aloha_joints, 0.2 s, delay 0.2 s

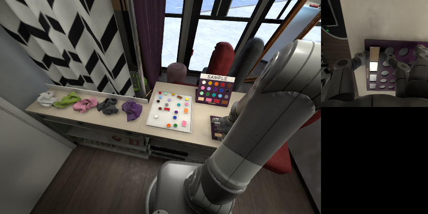R joints 23 21 -9 132 -1 32 -39, 401 -201 38, 2 0 -100, 99 -11 2, 25, tips 0 -25 176, 30 112 166, 0 23 178, -30 113 166. Torso joints 758. Base. Camera 16 164 771, 62 6 -78, 10 -99 0
[0.396, 0.360, -0.153, 2.297, -0.012, 0.553, -0.687, 0.16, 0.000, -0.025, 0.176, 0.030, 0.112, 0.166, 0.000, 0.023, 0.178, -0.030, 0.113, 0.166, 0.758, 0.000, 0.000, 0.000]

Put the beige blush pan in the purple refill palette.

[0.399, 0.363, -0.151, 2.299, -0.007, 0.546, -0.690, 0.15, 0.000, -0.025, 0.176, 0.030, 0.113, 0.166, 0.000, 0.023, 0.178, -0.030, 0.112, 0.167, 0.758, 0.000, 0.000, 0.000]
